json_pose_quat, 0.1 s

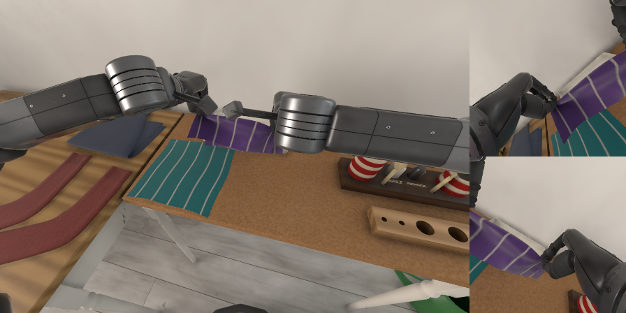R 570 3 156, 38 9 -92, 93 -4 38, 0, tips 14 35 123, 22 46 124, 6 53 122, -10 43 56, -22 42 51. L 583 202 180, 39 8 -92, -91 17 -37, 0, tips 19 -39 124, 28 -50 126, 5 -41 122, -10 -43 56, -22 -42 51. Base. Head 12 36. Camera 182 19 453, 66 16 -73, 20 -98 -4
{"right": {"position": [0.570, 0.003, 0.156], "rotation": [0.103, 0.701, 0.685, 0.170], "gripper": 0.000, "thumb": [0.014, 0.035, 0.123], "index": [0.022, 0.046, 0.124], "middle": [0.006, 0.053, 0.122], "ring": [-0.010, 0.043, 0.056], "little": [-0.022, 0.042, 0.051]}, "left": {"position": [0.583, 0.202, 0.180], "rotation": [0.177, -0.639, 0.743, -0.096], "gripper": 0.000, "thumb": [0.019, -0.039, 0.124], "index": [0.028, -0.050, 0.126], "middle": [0.005, -0.041, 0.122], "ring": [-0.010, -0.043, 0.056], "little": [-0.022, -0.042, 0.051]}, "base": [0.000, 0.000, 0.000], "head": [0.202, 0.621]}

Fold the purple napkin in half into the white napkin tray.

{"right": {"position": [0.573, 0.004, 0.156], "thumb": [0.018, 0.058, 0.113], "index": [0.019, 0.034, 0.119], "middle": [0.005, 0.048, 0.119], "little": [-0.021, 0.041, 0.051]}, "left": {"position": [0.585, 0.202, 0.180], "rotation": [0.176, -0.639, 0.743, -0.096], "thumb": [0.018, -0.064, 0.112], "index": [0.019, -0.035, 0.119], "middle": [0.004, -0.034, 0.117], "little": [-0.021, -0.042, 0.051]}, "head": [0.200, 0.620]}
